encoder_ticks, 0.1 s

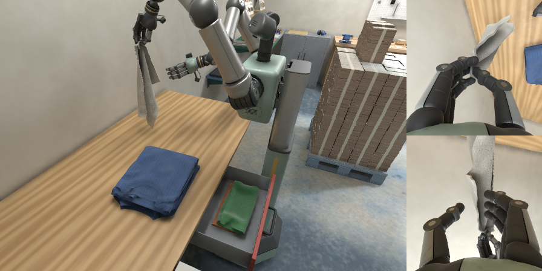R joints 144 5 -105 132 -68 -33 110, 503 88 1230, 87 36 -34, -38 92 -1, 38, tips 0 -28 145, 23 27 147, 0 27 147, -23 27 147. L joints 156 18 -126 76 -78 40 118, 609 176 1381, 46 0 -89, -82 38 -43, 0, tips 0 5 143, 23 -2 144, 0 -13 148, -23 -3 144. Torso joints 726. Base. Camera -118 1136 1635, 31 -77 -55, -92 -40 3
3689,2105,856,3544,1270,1671,3304,38,0,-28,145,23,27,147,0,27,147,-23,27,147,3818,2247,617,2908,1157,2502,3395,0,0,5,143,23,-2,144,0,-13,148,-23,-3,144,726,0,0,2048

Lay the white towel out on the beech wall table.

3689,2106,856,3544,1270,1671,3304,37,0,-29,145,23,27,147,0,26,147,-23,26,147,3818,2247,617,2907,1157,2503,3395,0,0,-4,139,23,-2,143,0,-1,144,-23,-3,144,726,0,0,2048
